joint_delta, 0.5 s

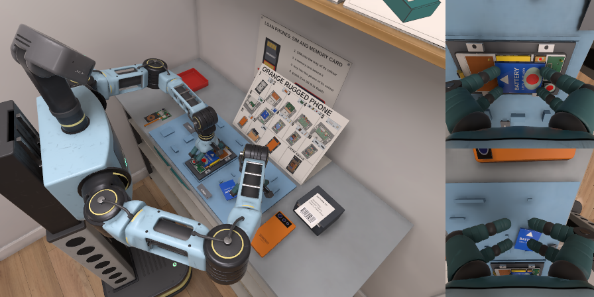R joints 95 53 -103 106 -90 80 41, 464 -216 73, 0 0 -100, -98 -20 0, 21, tips 19 -19 109, 19 19 109, -19 19 109, -19 -19 109. L joints 76 22 -89 101 -104 88 -88, 412 17 37, 0 0 -100, -98 -21 0, 55, tips 19 36 119, 19 -35 119, -19 -35 119, -19 36 118. Torso joints 649. Base. Camera 175 -588 900, 28 56 -78, 90 -44 1

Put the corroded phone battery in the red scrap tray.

R500501500501500500501501t500500500i500500500m500500500r500500500 L509501509507511512503485t500493499i500510498m500510498r500490498 B500500500
